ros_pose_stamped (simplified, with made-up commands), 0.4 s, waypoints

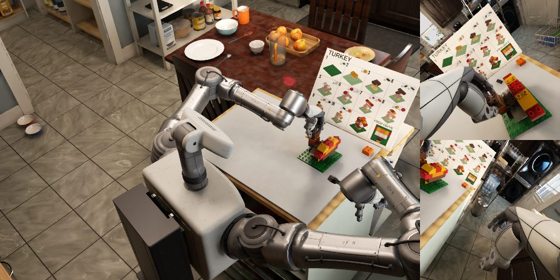R 503 -260 156, 0 0 -100, 100 0 0, 74, tips 11 6 134, 25 96 135, 7 96 135, -11 43 71. L 673 129 128, 0 0 -100, -100 -8 0, 26, tips 15 -29 134, 26 -70 135, 7 -71 135, -11 -47 60. Base. Camera -313 -732 1291, 38 64 -67, 80 -59 -11
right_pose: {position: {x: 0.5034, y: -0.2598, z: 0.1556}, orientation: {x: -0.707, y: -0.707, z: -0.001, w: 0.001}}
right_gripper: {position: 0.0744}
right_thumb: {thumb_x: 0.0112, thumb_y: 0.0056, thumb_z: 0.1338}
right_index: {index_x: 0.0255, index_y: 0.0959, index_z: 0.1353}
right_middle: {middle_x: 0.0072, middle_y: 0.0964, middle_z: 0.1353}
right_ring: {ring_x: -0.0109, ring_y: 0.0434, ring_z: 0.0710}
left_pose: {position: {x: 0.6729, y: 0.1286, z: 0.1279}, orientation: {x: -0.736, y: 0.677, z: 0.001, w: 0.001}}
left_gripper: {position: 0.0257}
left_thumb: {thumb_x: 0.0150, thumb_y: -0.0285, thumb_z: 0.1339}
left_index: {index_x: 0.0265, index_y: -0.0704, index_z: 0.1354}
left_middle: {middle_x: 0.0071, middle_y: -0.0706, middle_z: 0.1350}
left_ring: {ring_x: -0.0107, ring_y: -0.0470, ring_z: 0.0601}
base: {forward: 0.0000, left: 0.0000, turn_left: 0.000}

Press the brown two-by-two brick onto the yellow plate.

right_pose: {position: {x: 0.5033, y: -0.2599, z: 0.1556}, orientation: {x: -0.706, y: -0.708, z: -0.002, w: 0.001}}
right_gripper: {position: 0.0749}
right_thumb: {thumb_x: 0.0115, thumb_y: 0.0052, thumb_z: 0.1338}
right_index: {index_x: 0.0259, index_y: 0.0957, index_z: 0.1353}
right_middle: {middle_x: 0.0072, middle_y: 0.0957, middle_z: 0.1353}
right_ring: {ring_x: -0.0109, ring_y: 0.0437, ring_z: 0.0708}
left_pose: {position: {x: 0.6747, y: 0.1279, z: 0.1244}, orientation: {x: -0.736, y: 0.677, z: -0.004, w: -0.002}}
left_gripper: {position: 0.0106}
left_thumb: {thumb_x: 0.0170, thumb_y: -0.0556, thumb_z: 0.1248}
left_index: {index_x: 0.0241, index_y: -0.0567, index_z: 0.1305}
left_middle: {middle_x: 0.0063, middle_y: -0.0558, middle_z: 0.1295}
left_ring: {ring_x: -0.0107, ring_y: -0.0471, ring_z: 0.0601}
base: {forward: 0.0000, left: -0.0001, turn_left: 0.000}
